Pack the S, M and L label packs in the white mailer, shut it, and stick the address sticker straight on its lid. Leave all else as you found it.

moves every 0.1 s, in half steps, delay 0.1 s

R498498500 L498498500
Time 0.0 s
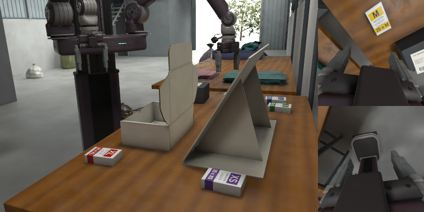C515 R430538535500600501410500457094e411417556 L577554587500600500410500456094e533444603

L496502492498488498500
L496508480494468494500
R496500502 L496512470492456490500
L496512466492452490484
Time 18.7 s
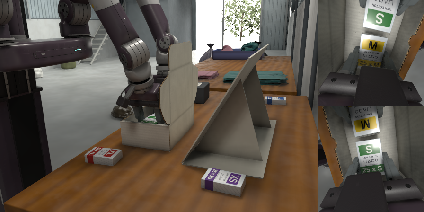C515 R490572454514593535592500461053e442460443 L500574476493598484408500539053e471457508

R496542500500500498513 L496540502500500500513
R498524500 L498522502
hold
hold
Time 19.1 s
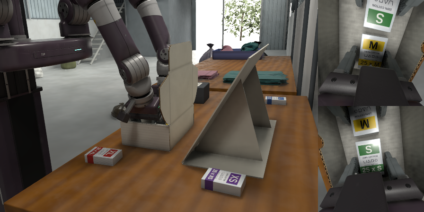C515 R490580454515593535592500461066e444468443 L500581476492599484408499539066e473465506

hold
R498498502
L498498500
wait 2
R498456500 L498444500
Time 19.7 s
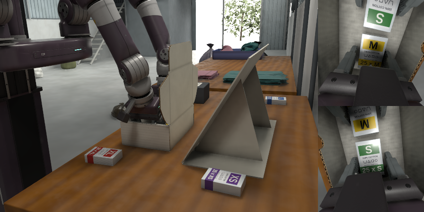C515 R490580454515593535592500461066e444468443 L500581476493598484408499539066e473465506

R498416500 L500390504500498498500
R494398494 L504370524498488498500
R488402484498500500500 L509388548498476500500
R482416462496500500500 L523426574496460500500
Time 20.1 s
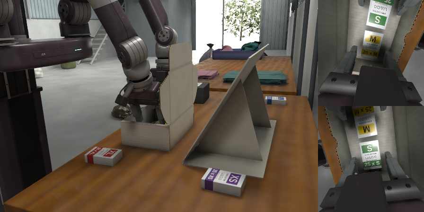C515 R489564453516593534592499461066e439453443 L501561479495598483406501533066e468445513

R475434438494500500500 L533466594496448500500
R469454420494500500500 L543492600496442500500
R465468410492500498500 L553502595496442498500
R463478408492500498500 L563506589496442498500
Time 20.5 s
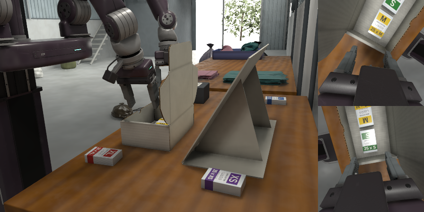C515 R485552442517594531592497460066e434445439 L507554495501598479400502502066e469440523

R459482406490500498500 L571508587496440498500
R461482406490500498500 L579508583496440498500
R461484404490500498500 L583510581496440496512
R461484404490500498500 L585510581496442496500
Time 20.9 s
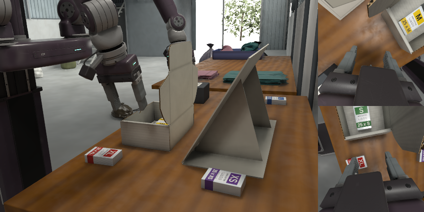C515 R478548422519595525592492461066e427441430 L522556513511597478408502460066e475443534

R461484404490502498500 L583512581496442496500
R463482404490502498500 L583510581496440496500
R463484404490500498500 L583510581496440496500
R467488402490500498500 L583510581496440496500
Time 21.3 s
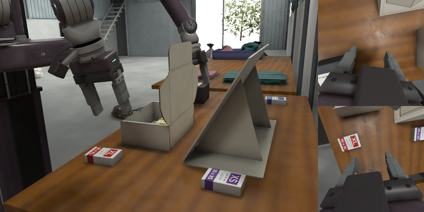C515 R471545402521596519591488461066e421440422 L539559529521596482433501426078e482449543

R473490408490500500500 L579508577496444496500
R483494440 L551504549498464498500
L518500520
R496498496
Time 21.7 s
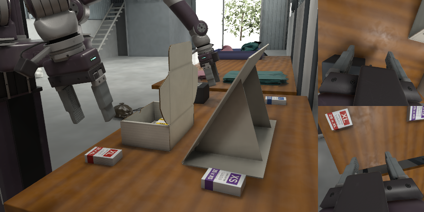C515 R466543385522597514591485462066e417442415 L554561543528595488464499407078e487458549

hold
L498498502
hold
B503501500
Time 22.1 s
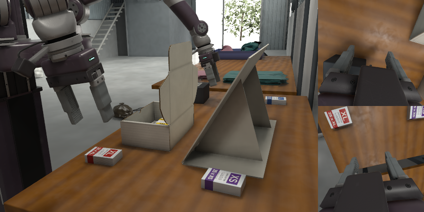C515 R465543384522597514591485462066e417442415 L555561544528595489465499406078e487458549

B511505500
B523511500
R506500502500500500500 B535517499
R508502502 L508506502500500500500 B545522499
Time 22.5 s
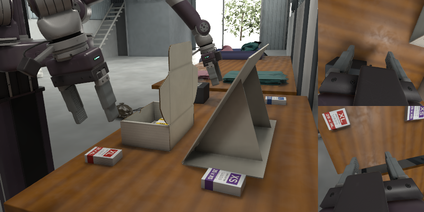C515 R469543384522597514591484461066e422442415 L559560544529595489465500406078e493458550

L506504502 B552525499
B556527499
B557528499
B555527499
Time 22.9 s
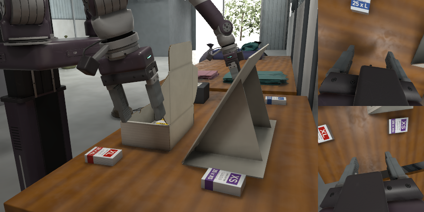C515 R497543386522597514591485461066e452442417 L587561545529595489465500406078e523458551

B551524499
B543521499
B533516500
B522510500
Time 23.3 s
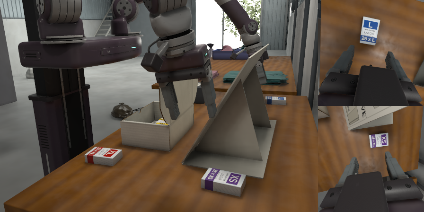C515 R520543387522597513591485461066e472442418 L610561546528595489464500407078e543457552

hold
hold
hold
hold
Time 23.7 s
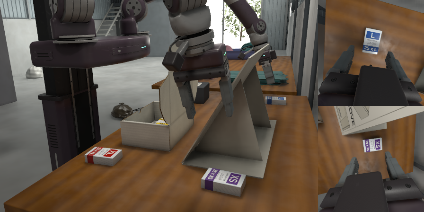C515 R523543387522597513591485461066e474442418 L613561546529595489464500407078e546457552

hold
hold
hold
hold
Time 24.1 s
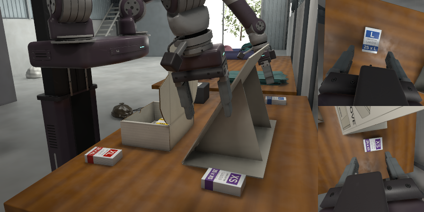C515 R523543387522597514591485461066e475442418 L613561546528595489464500407078e546458552

hold
hold
hold
L510536496
